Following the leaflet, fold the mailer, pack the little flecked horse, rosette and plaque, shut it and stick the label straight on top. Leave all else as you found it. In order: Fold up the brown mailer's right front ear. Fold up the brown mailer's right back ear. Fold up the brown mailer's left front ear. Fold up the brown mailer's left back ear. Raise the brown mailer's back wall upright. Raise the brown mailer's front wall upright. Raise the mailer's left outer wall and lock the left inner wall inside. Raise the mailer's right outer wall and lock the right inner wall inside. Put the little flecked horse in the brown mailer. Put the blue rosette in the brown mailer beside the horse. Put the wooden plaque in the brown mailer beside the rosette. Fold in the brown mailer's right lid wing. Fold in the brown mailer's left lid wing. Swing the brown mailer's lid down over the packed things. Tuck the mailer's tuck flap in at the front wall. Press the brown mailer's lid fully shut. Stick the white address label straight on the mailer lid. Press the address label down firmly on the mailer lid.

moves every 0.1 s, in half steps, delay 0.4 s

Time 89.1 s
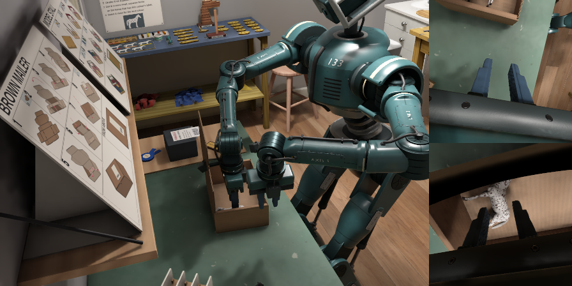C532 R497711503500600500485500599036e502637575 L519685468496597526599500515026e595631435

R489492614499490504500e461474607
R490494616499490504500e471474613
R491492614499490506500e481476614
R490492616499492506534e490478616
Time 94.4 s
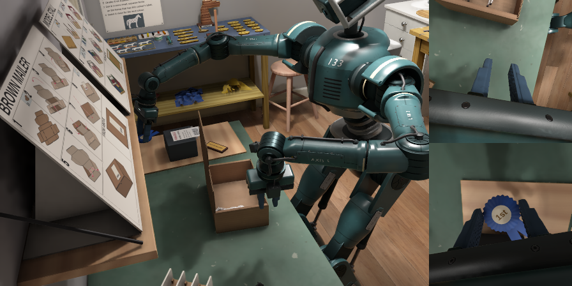C532 R415695588475596486450500587054e491630634 L519685468496597526599500515026e595631435

R619502482500512498500
R619502482500514498500
R620502484498514498500
R620500484498512498500e513488518
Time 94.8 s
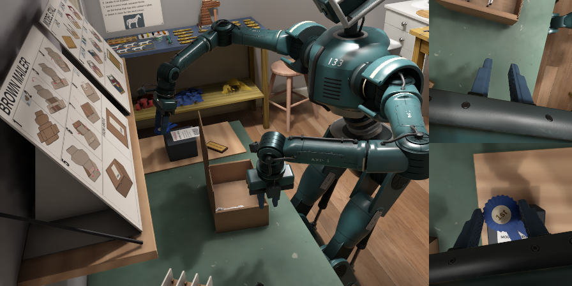C532 R436689585474596488458500591054e496623648 L520685468496597526599500515026e595631435

R621500482500512498500
R619500482500514498500
R606502463500514498500
R587506440500512498500
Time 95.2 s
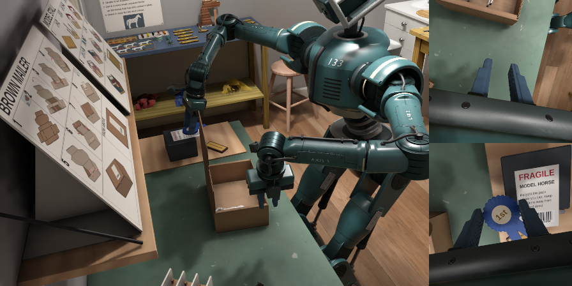C532 R466689582473596491468500595054e502619657 L519685468496597526599500515026e595631435

R556510412500512498500e457484395
R524512393500514500500
R508512382500514500500
R506512379498512500500
